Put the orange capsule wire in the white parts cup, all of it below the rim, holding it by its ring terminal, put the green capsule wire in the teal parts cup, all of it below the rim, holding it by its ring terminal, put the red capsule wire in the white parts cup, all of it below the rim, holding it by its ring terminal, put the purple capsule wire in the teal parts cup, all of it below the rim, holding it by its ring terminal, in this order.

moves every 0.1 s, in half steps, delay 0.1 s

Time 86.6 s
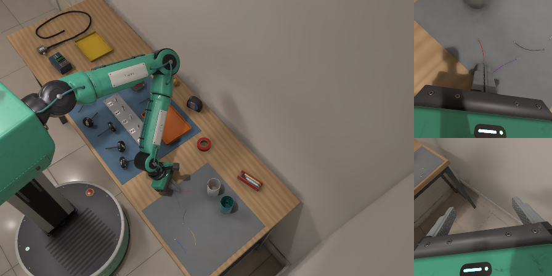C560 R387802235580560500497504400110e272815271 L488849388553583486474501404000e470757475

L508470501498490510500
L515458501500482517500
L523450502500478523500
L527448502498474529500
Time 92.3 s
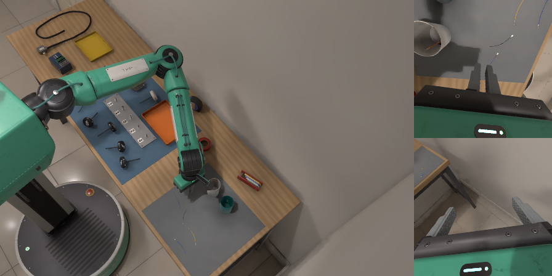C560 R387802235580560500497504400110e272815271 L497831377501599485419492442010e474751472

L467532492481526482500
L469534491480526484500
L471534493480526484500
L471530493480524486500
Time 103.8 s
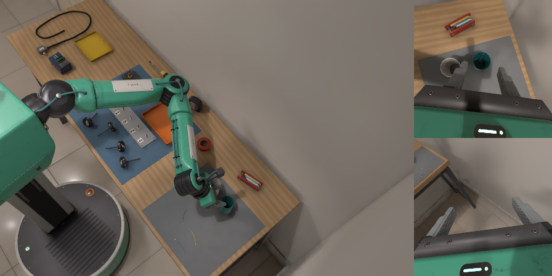C560 R387802235580560500497504400110e271815271 L529811367556582514525500403066e480767451

L498498499500500500523
hold
L497498501
hold
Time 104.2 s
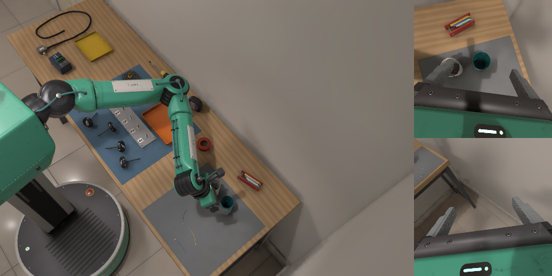C560 R387802235580560500497504400110e271815271 L529811367555582514525500403110e480767451

hold
hold
hold
hold
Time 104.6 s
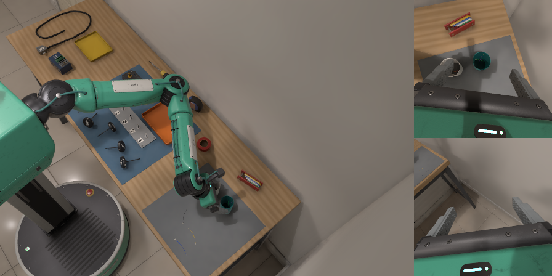C560 R387802235580560500497504400110e271815271 L529811367555582514525500403110e480767451

hold
hold
hold
hold
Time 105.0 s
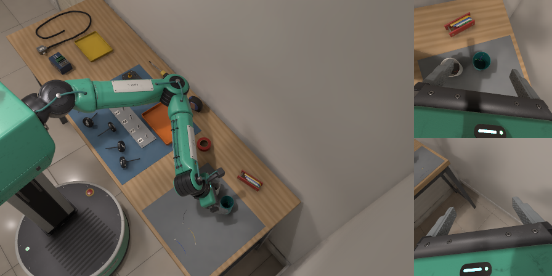C560 R387802235580560500497504400110e271815271 L529811367555582514525500403110e480767451

done
